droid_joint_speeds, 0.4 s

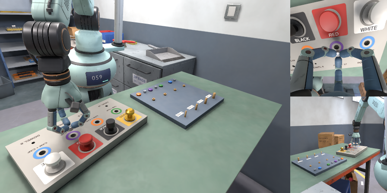R joints 27 44 86 5 43 82, 491 -264 63, 0 0 -100, -39 -92 0, 9, tips 0 -14 132, 10 6 133, -11 6 132. Torso joints 282. Base. Camera 922 -316 383, -70 53 -47, 59 81 4

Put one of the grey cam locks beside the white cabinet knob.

[0.20, 0.37, -0.66, 0.01, 0.30, -0.19, 1.00, 0.000, 0.000, 0.000, 0.000, 0.000, 0.000, 0.000, 0.000, 0.000, 0.000, 0.000, 0.000, 0.000]
